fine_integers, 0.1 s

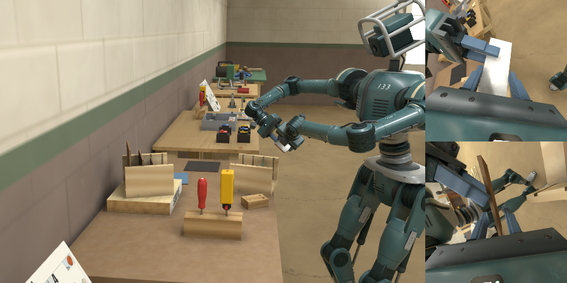R 337 -267 197, -45 67 -59, 40 -44 -81, 36. L 359 -222 199, -26 -79 -56, -53 60 -60, 56. Base. Camera 1294 1364 680, -34 -90 -25, -94 35 1
33707,-26718,19676,-20895,-7364,2871,3569,35893,-22243,19892,5295,-23544,11024,5580,0,0,0

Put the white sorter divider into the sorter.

33720,-26724,19693,-20868,-7456,2920,0,35908,-22247,19903,5294,-23546,11026,5085,-5,-2,2
